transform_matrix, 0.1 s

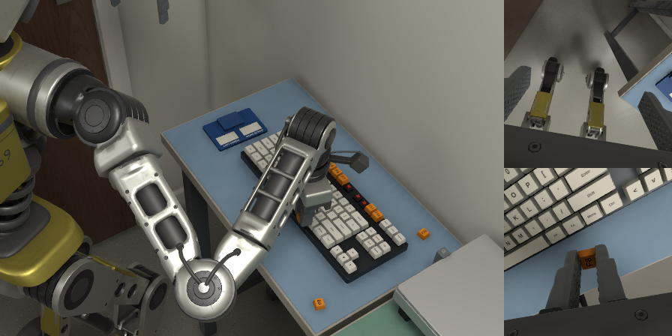R 191 -496 77, 0 0 -100, -70 -72 0, 16. L 403 -3 206, 0 0 -100, 0 -100 0, 110. Base. Camera -493 -780 1025, 58 33 -75, 50 -87 0
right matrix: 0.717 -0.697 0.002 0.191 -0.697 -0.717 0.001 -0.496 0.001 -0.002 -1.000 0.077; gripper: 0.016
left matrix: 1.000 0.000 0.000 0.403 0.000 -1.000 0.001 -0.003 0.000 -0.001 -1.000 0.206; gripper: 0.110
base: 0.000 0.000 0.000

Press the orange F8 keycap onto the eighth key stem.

right matrix: 0.443 -0.896 0.002 0.237 -0.896 -0.443 0.000 -0.505 0.001 -0.002 -1.000 0.084; gripper: 0.007
left matrix: 1.000 0.000 0.000 0.404 0.000 -1.000 0.000 -0.003 0.000 0.000 -1.000 0.206
